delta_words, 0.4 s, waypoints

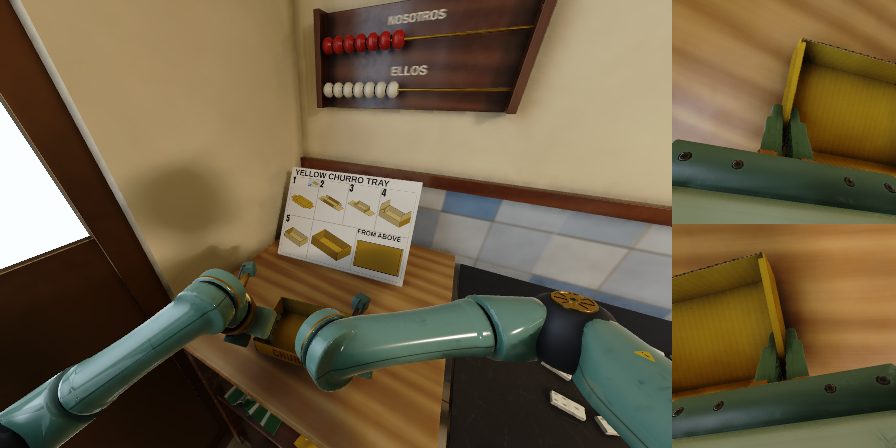R 22 467 258, 14 89 43, 96 0 -29, 6. L -157 453 313, 12 90 41, 96 0 -28, 6. Base. Camera 1244, 0 51 86, 100 0 0

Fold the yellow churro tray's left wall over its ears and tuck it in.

R down 4 tipaway 0 close 1 L down 12 tipaway 0 close 1 B500500500
